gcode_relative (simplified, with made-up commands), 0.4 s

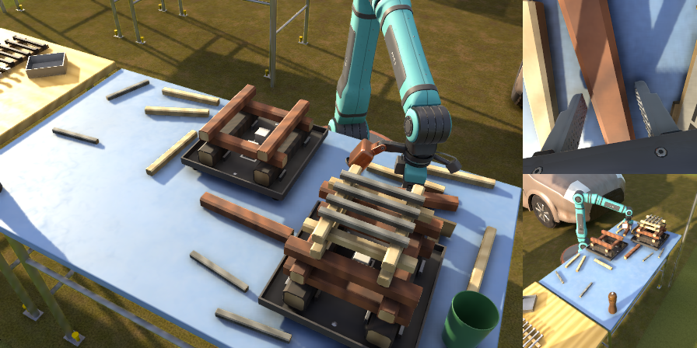R 532 263 20, -1 0 -100, 98 18 -1, 53. Base. Camera 1428 260 849, -67 -30 -68, -41 91 -1

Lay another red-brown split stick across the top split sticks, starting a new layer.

G91 G1 X0.4 Y-0.6 Z-0.4 A0.0 B0.0 C-0.2 S12.6
